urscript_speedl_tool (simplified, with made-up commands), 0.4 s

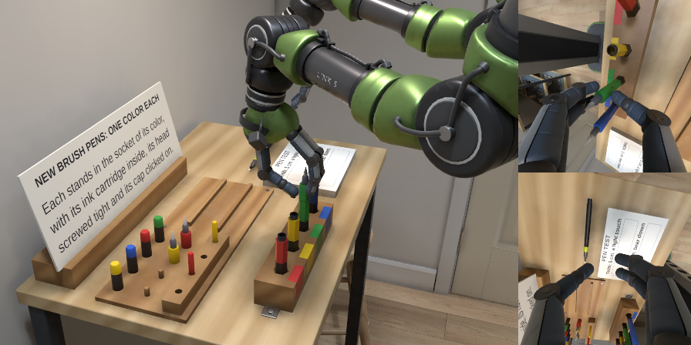R 55 446 1157, 0 100 -1, 100 0 -8, 30, tips 0 -24 145, 12 23 147, -12 23 146. L 72 468 832, 46 88 -16, -82 48 30, 17, tips 0 18 144, 12 -16 147, -12 -16 147. Base. Camera 585, 0 47 88, 100 -1 0

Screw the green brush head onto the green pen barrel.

right: speedl(in_tool([0.000, 0.000, 0.000, 0.00, 0.00, 0.00]), a=5)
right: rq_move(194)
right: set_thumb([0.000, 0.000, 0.000])
right: set_index([0.000, 0.000, 0.000])
right: set_middle([0.000, 0.000, 0.000])
left: speedl(in_tool([0.010, -0.005, 0.002, 0.00, -1.03, -1.86]), a=5)
left: rq_move(206)
left: set_thumb([0.000, 0.000, 0.002])
left: set_index([0.000, -0.002, 0.000])
left: set_middle([0.000, -0.002, 0.000])
set_base([0.000, 0.000, 0.000])
